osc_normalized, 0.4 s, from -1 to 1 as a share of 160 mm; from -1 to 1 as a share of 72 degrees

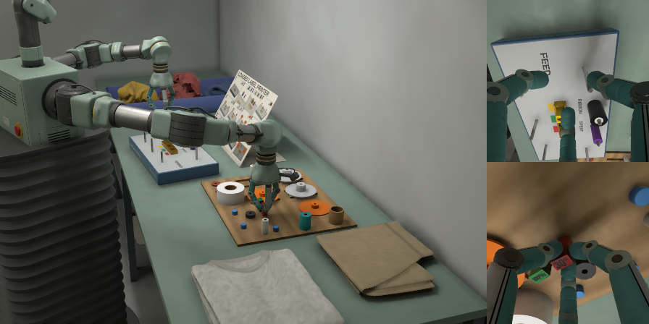R 462 -570 44, 0 0 -100, -100 1 0, 10, tips 0 -15 146, 9 5 146, -12 8 147. L 574 142 164, 0 0 -100, 99 14 0, 48, tips 0 32 147, 28 -16 147, -28 -16 147. Base. Camera -625 -1699 866, 61 69 -40, 75 -66 0

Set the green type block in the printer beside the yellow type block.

[-0.003, -0.002, 0.099, -0.008, -0.002, 0.007, 1.00, 0.000, 0.009, 0.002, -0.002, -0.007, 0.003, 0.001, -0.008, -0.001, 0.020, -0.013, 0.004, 0.002, 0.000, 0.057, 0.33, 0.000, 0.000, 0.000, 0.000, 0.000, 0.000, 0.000, 0.000, 0.000, 0.000, 0.000, 0.000]
